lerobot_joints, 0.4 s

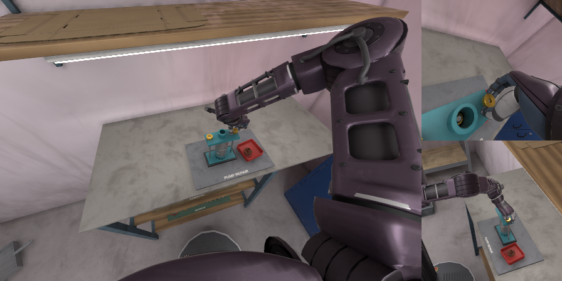R joints 116 25 -137 109 71 -73 134, 513 -158 1089, 0 0 -100, 66 -75 0, 28, tips 12 19 105, 19 59 106, 4 59 106, -8 36 47, -18 35 43. Torso joints 810. Base. Head -7 52. Camera 127 -10 1525, 62 -8 -78, -12 -99 0
{"j1.pos": 115.9, "j2.pos": 25.2, "j3.pos": -137.1, "j4.pos": 109.4, "j5.pos": 70.9, "j6.pos": -73.3, "j7.pos": 134.3, "grip.pos": 34, "thumb_x.pos": 12.2, "thumb_y.pos": 18.7, "thumb_z.pos": 104.5, "index_x.pos": 18.9, "index_y.pos": 59.1, "index_z.pos": 106.0, "middle_x.pos": 3.8, "middle_y.pos": 59.1, "middle_z.pos": 105.5, "ring_x.pos": -8.3, "ring_y.pos": 35.7, "ring_z.pos": 47.1, "little_x.pos": -18.4, "little_y.pos": 35.4, "little_z.pos": 42.9, "t1.pos": 810.3, "forward.pos": 0.0, "left.pos": 0.0, "turn_left.pos": 0.0, "pan.pos": -7.0, "tilt.pos": 51.6}

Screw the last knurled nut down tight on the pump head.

{"j1.pos": 109.6, "j2.pos": 46.0, "j3.pos": -127.2, "j4.pos": 117.0, "j5.pos": 50.8, "j6.pos": -56.4, "j7.pos": 89.8, "grip.pos": 39, "thumb_x.pos": 12.2, "thumb_y.pos": 17.4, "thumb_z.pos": 104.5, "index_x.pos": 20.2, "index_y.pos": 60.9, "index_z.pos": 105.7, "middle_x.pos": 4.3, "middle_y.pos": 61.7, "middle_z.pos": 105.6, "ring_x.pos": -8.3, "ring_y.pos": 33.8, "ring_z.pos": 52.1, "little_x.pos": -17.9, "little_y.pos": 33.4, "little_z.pos": 47.5, "t1.pos": 810.0, "forward.pos": 0.0, "left.pos": 0.0, "turn_left.pos": 0.0, "pan.pos": -7.0, "tilt.pos": 51.6}
